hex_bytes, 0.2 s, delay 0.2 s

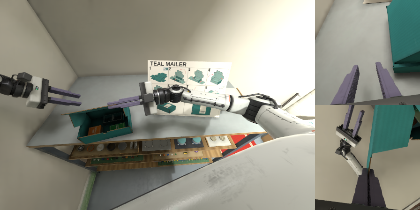R -175 304 265, -97 1 -25, 19 66 -73, 2. L -423 399 387, 51 75 42, 38 24 -89, 40. Base. Head -20 49. Camera 1317, 0 75 66, 100 0 0

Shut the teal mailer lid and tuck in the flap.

800800800800800800FFF9A4895A717E87FA81CB00800800800800800
